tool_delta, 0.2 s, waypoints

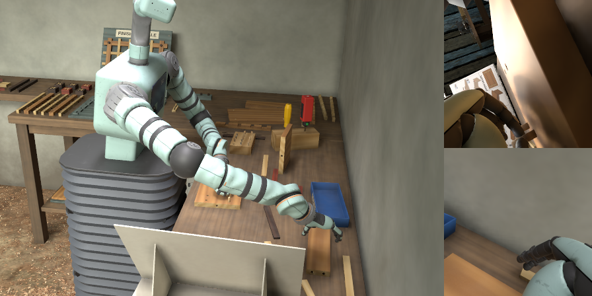R 300 827 1238, 8 91 42, 98 0 -19, 81, tips 13 -7 104, 18 87 105, 3 87 105. L 46 860 1527, 67 48 -57, 65 0 76, 0, tips 14 -29 90, 16 -45 92, 5 -37 56. Base. Camera 893, 1 41 91, 100 -2 0

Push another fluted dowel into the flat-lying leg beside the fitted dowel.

R500500500t500500500i500500500m500499499 L501500501t501498500i500502499m500500499 B500500500
